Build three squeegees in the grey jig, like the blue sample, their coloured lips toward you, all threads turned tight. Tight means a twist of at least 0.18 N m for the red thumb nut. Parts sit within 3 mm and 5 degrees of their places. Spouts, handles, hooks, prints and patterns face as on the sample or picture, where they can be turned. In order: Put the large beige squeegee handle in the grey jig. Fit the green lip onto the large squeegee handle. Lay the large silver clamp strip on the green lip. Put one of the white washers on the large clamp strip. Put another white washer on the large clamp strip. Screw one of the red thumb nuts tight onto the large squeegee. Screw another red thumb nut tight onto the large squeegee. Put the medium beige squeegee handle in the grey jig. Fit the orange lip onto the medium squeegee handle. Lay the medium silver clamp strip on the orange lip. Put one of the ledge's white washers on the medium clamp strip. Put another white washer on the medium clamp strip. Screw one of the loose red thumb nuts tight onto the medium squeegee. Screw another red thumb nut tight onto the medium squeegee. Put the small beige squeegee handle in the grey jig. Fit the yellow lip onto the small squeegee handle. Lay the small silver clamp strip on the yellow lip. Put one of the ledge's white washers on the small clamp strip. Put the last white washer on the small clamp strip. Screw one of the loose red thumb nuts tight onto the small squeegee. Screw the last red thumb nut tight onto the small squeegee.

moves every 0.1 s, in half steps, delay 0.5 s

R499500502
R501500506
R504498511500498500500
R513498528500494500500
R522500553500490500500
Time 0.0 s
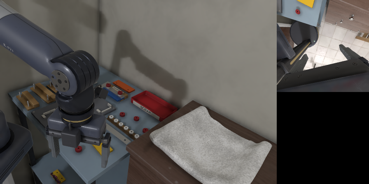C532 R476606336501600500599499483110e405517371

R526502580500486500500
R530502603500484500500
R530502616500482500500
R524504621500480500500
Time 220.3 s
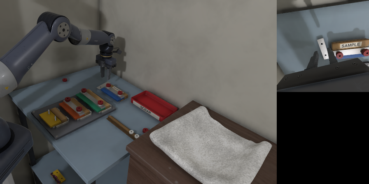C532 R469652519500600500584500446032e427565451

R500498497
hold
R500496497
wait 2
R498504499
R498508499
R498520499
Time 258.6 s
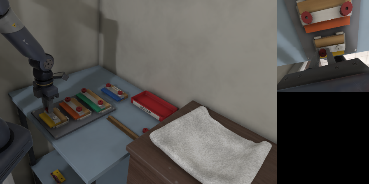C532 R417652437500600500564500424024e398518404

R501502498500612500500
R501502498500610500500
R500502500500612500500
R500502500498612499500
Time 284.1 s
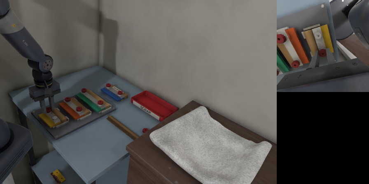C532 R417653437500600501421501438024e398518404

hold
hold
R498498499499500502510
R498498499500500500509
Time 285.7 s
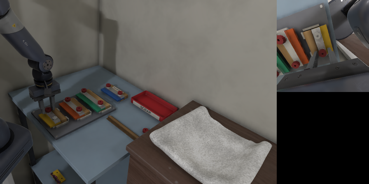C532 R417653437500600500447500415033e398518405

R500500500500390500500
R501500498500398500500
R501500498500408500467
R500500500500442500500
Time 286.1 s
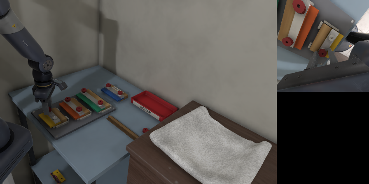C532 R417653437500600501525501403033e398518405

hold
hold
R500498500500506500500
R500498500500534500500
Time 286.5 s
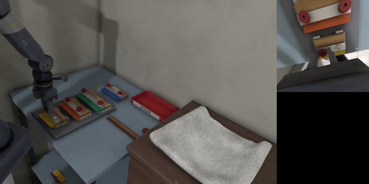C532 R417653437500600500586500448033e398518405

R500500500500568500500
R500500500500596500500
R501498498500608500500
R501498498500616500500
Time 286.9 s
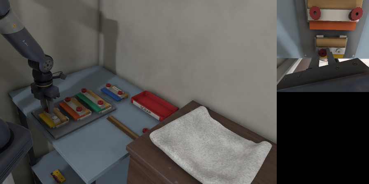C532 R417653437500600500589500455025e398518405

R501500498500618500500
R500500500500614500500
R498498499500616500500
R498498499500616500500
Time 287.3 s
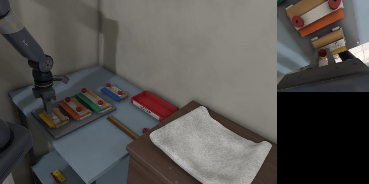C532 R417653437500600501545501411025e398518405

R498498499500616500500
R500498497499604502500
R500498497499586502500
R500500497499552502500
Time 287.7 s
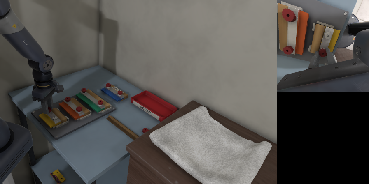C532 R417653437500600501461501408025e398518405

R498500499
R498500499500504500500
hold
hold
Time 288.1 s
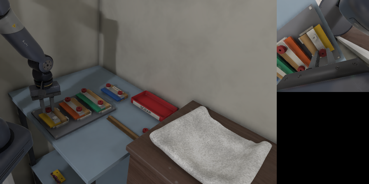C532 R417653437500600501408500460025e398518404

R500498497499500502510
R500498497499500502508
hold
hold
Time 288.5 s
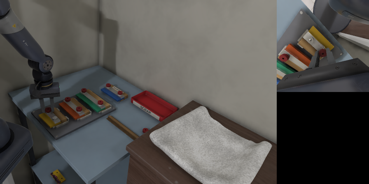C532 R417653437500600501406501467025e398518405

R500500500500494500500
R500500500500460500500
R500500500500422500500
R500500500500402500500
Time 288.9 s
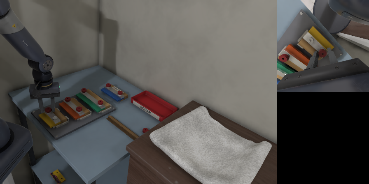C532 R417653436500600501406500467033e398518404

R500500500500396500500
R500500500500392500500
R500500500500390500500
R501500498500392500500
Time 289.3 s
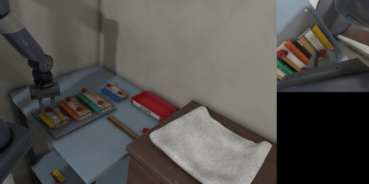C532 R417653437500600500419500441033e398518405

R501500498502394501500
R500500500502392501500
R500500500500390500500
R500500500500396500500
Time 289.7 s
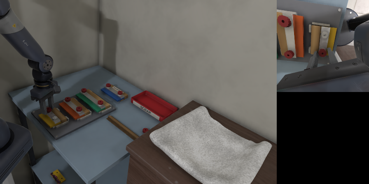C532 R416653437500600500487500401033e398518405

R501500498500406500467
R501500498500444500500
R500498500500480500500
hold
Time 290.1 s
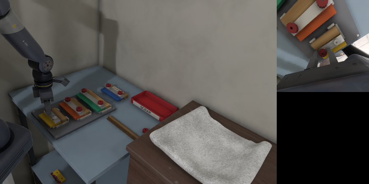C532 R417653437500600501562501421033e398518405

R500500500500506500500
R500500500500534500500
R500500500500568500500
R498498499500596500500
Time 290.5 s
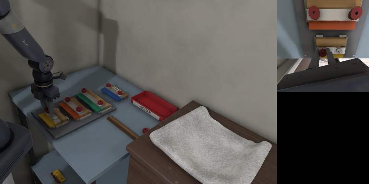C532 R417653437500600500590500456025e398518405

R498498499500612500500
R500500497500616500500
R501500498500618500500
R501500498500618500500
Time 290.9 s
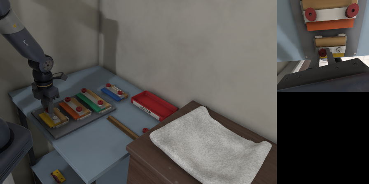C532 R417653437500600501576500435025e398518405

R501500498500620500500
R500500497500620500500
R500500497500616500500
R500500497499604502500
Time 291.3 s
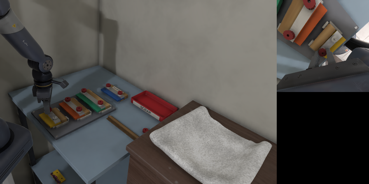C532 R416653437500600501504501400026e398518405

R500500497499588502500
R498500496500554500500
R498500496500520500500
hold
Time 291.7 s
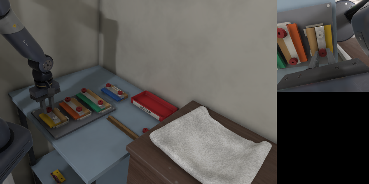C532 R417653437500600501427501432025e398518405

hold
R501500498500500500510
R501500498500500500509
hold
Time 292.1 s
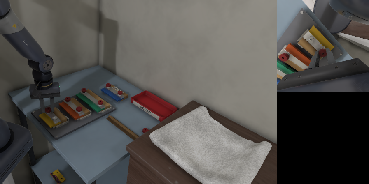C532 R417653437500600501405501467025e398518405

R500498500
R500498500500494500500
R500500500500460500500
R500500500500422500500
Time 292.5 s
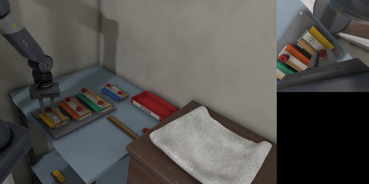C532 R417653437500600501405500468034e398518405

R500500500500402500500
R500500500500396500500
R500500500500394500500
R500500500500390500500
R501500498500392500500
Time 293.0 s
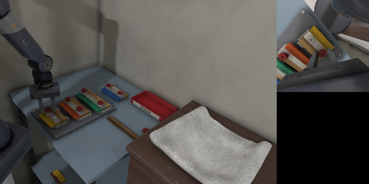C532 R417653437500600501414500449034e398518405

R501500498500392500500
R500500500500392500500
R500500500500392500500
R500500500500392500500
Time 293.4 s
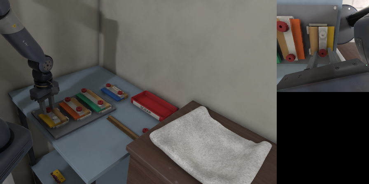C532 R417653437500600501474501403034e398518405

R501500498500392500500
R501500498500392500500
R500500500500394500500
R500500500500396500500
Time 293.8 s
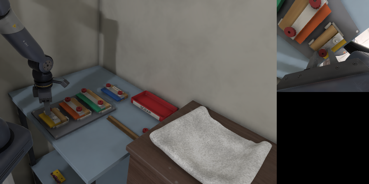C532 R417653437500600501552500415034e398518405

R500498500500408500466
R500498500500444500500
R500500500500478500500
R500500497
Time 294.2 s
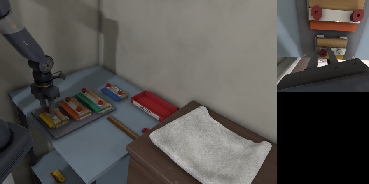C532 R417653437500600501598500479034e398518405

R500500497500506500500
R500500497500534500500
R498500499500566500500
R497500498499594502500
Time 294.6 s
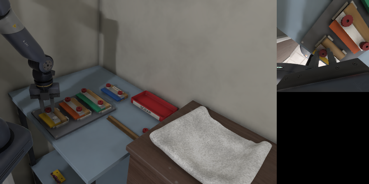C532 R417653437500600501595500532025e398518405

R497500498499610502500
R498500499499614502500
R500500500500616500500
R500500500500616500500
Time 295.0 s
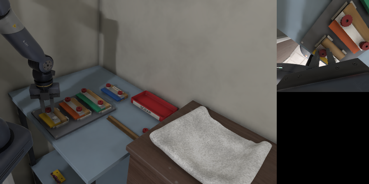C532 R417653437500600501599499517025e398518405

R500500500500614500500
R501500498500616500500
R501500498500616500500
R501500498500616500500
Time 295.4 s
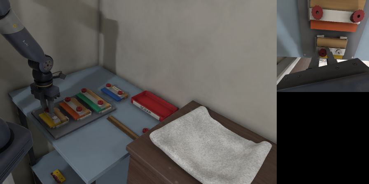C532 R417653437500600500582500442026e398518405

R501500498500616500500
R500500497500614500500
R500500497498612499500
R500500497498602499500
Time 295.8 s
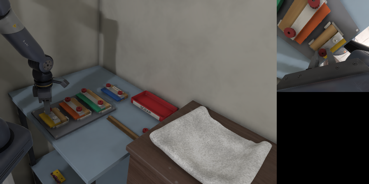C532 R417653437500600500511501401026e398518405

R500500497500584500500
R498500496499550502500
R498500496499520502500
hold
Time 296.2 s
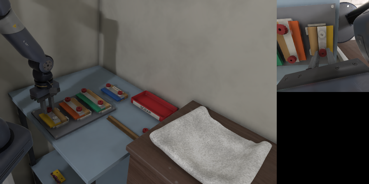C532 R417653437500600501433501426026e398518405

hold
R498500499500500500510
R500500500500500500509
hold
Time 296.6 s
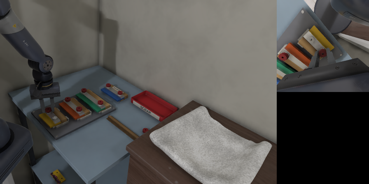C532 R417653437500600500406500467025e398518405

hold
R500498500500494500500
R500498500500460500500
R501500498500422500500
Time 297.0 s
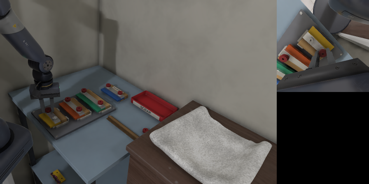C532 R416653437500600500405500468033e398518405

R501500498500402500500
R500500500500394500500
R500500500502394501500
R500500500500394500500
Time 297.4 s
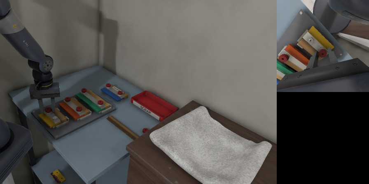C532 R417653437500600500407500462034e398518405

R501500498500392500500
R500500500500394500500
R500500500500394500500
R498500499500392500500
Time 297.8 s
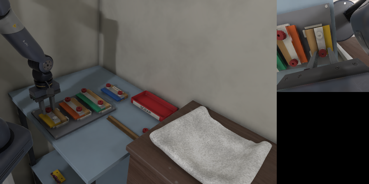C532 R417653437500600500456500410034e398518405

R501500498500390500500
R501500498500394500500
R500500500500394500500
R500500500500392500500
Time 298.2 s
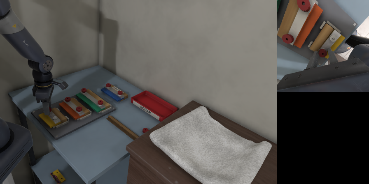C532 R417653437500600501534500406034e398518405

R500500500500396500500
R500500500500408500466
R500498500500444500500
R501498498500478500500
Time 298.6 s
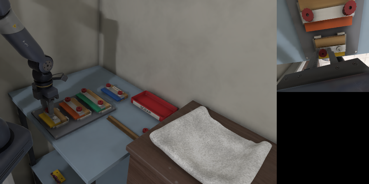C532 R417653437500600501591500459034e398518405

hold
R498500499500506500500
R498500499500534500500
R498500499500566500500
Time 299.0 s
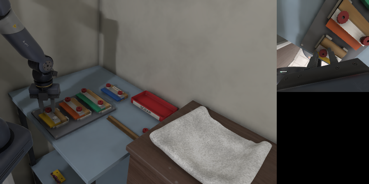C532 R417654437500600501596500529027e398518405

R500500497499594502500
R498500496499612502500
R498500499499616502500
R498500499500616500500
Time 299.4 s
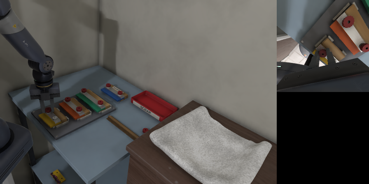C532 R417653437500600501596500528025e398518405

R500500500500616500500
R500500500500614500500
R501498498500614500500
R501498498500616500500
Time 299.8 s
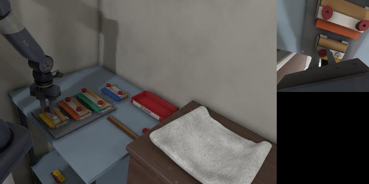C532 R417653436500600500592500460026e398518405

R501500498500614500500
R501500498500614500500
R500500497500616500500
R500500497500612500500
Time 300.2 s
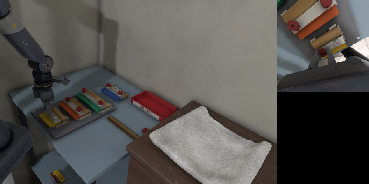C532 R416654437500600500531500405026e398518405

R500500497499604502500
R500500497499584502500
R498500496497550500500
R498500496498518499500
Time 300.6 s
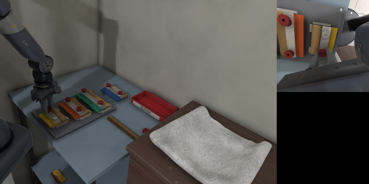C532 R417653437500600501450501413026e398518405

R498500499500504500500
hold
hold
R500500497500500500510
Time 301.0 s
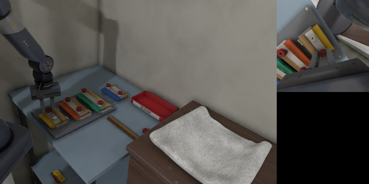C532 R417653437500600501407500464025e398518405

R500500497500500500508
hold
hold
R502500501500494500500
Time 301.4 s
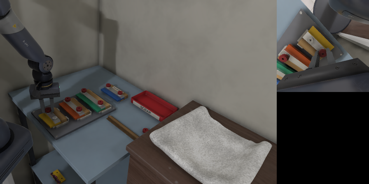C532 R417653437500600501405500467025e398518405

R502500501500460500500
R500500500500424500500
R500498500500402500500
R500498500500396500500
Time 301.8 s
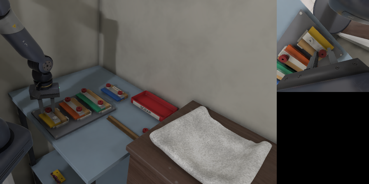C532 R417654436500600501405500467033e398518405

R500500500500394500500
R500500500500394500500
R501500498500392500500
R501500498500394500500
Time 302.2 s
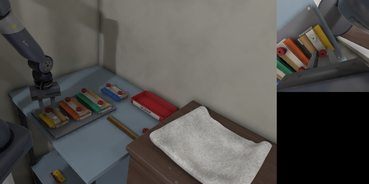C532 R417654437500600501424501435033e398518405

R500500500500394500500
R500500500500394500500
R500500500500392500500
R501500498500394500500
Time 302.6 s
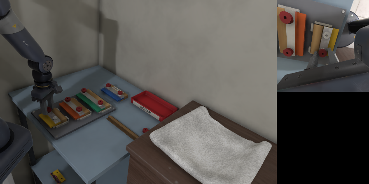C532 R417653437500600501494501400033e398518405

R500500500500394500500
R500500500500394500500
R500500500500392500500
R501500498500394500500
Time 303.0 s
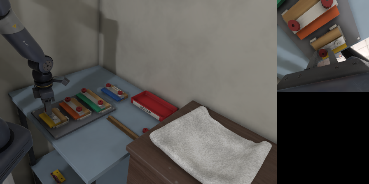C532 R417654437500600501568501426033e398518405

R501500498500392500500
R500498500500394500500
R500498500500398500500
R500500500500408500467
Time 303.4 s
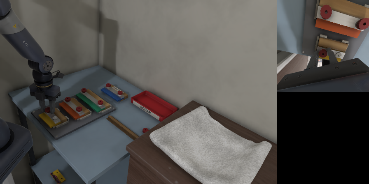C532 R417654437500600501600500497033e398519405

R501500498500444500500
R500500500500478500500
hold
R498500499500506500500
